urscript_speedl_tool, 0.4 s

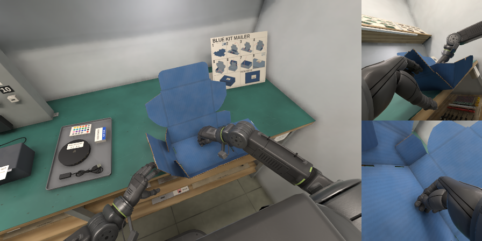R 90 587 366, -13 99 7, -76 -15 63, 0, tips 13 56 95, 17 36 102, 4 33 100, -10 38 100, -23 43 92. L -72 545 201, 65 55 52, -16 77 -62, 73, tips 12 4 104, 17 -81 106, 3 -84 105, -10 -82 102, -23 -83 88. Base. Head -20 50. Camera 1399, 0 77 64, 100 0 0

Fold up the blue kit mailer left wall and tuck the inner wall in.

speedl(in_tool([0.000, 0.000, 0.000, 0.00, 0.00, 0.00]), a=5) # right
rq_move(255) # right
set_thumb([-0.014, -0.053, 0.045]) # right
set_index([0.005, 0.032, 0.016]) # right
set_middle([-0.004, 0.018, 0.008]) # right
set_ring([0.000, 0.005, 0.004]) # right
set_little([0.000, 0.000, 0.000]) # right
speedl(in_tool([0.023, -0.078, 0.047, -0.06, 0.33, -0.35]), a=5) # left
rq_move(0) # left
set_thumb([0.000, 0.007, -0.001]) # left
set_index([0.002, -0.018, -0.007]) # left
set_middle([0.000, -0.009, 0.000]) # left
set_ring([0.000, -0.011, 0.000]) # left
set_little([0.000, -0.006, -0.002]) # left
set_base([0.000, 0.000, 0.000])
set_head([0.00, 0.00])
